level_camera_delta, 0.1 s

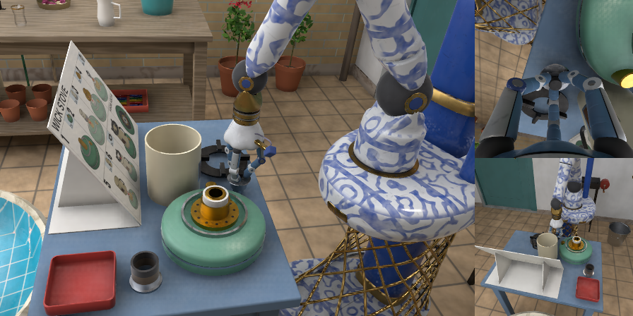R 55 646 854, 0 100 0, -99 0 -13, 17, tips 0 -14 146, 15 9 147, -15 9 146. Base. Camera 1424, 4 58 82, 100 -7 0

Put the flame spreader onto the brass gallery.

R500500500500500500486t500508496i489493494m510494495 B500500500
